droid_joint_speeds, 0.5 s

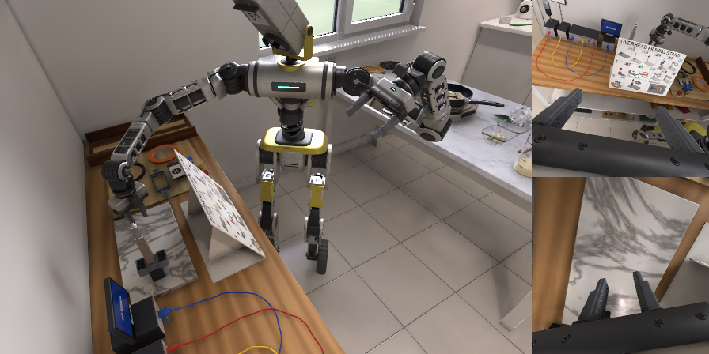R joints 67 57 -75 62 -99 81 113, 500 -463 126, 0 -1 -100, -95 33 0, 38. L joints 23 62 26 131 -66 92 -2, 326 237 446, 40 -70 -59, -84 -54 8, 110. Torso joints 475. Base. Camera 1063 149 849, -75 -20 -64, -21 98 -5

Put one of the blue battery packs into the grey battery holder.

[0.03, 0.11, -0.18, 0.22, -0.42, 0.01, -0.28, 0.65, 0.00, 0.00, 0.00, 0.00, 0.00, 0.00, 0.00, 0.00, 0.000, 0.000, 0.000, 0.000]
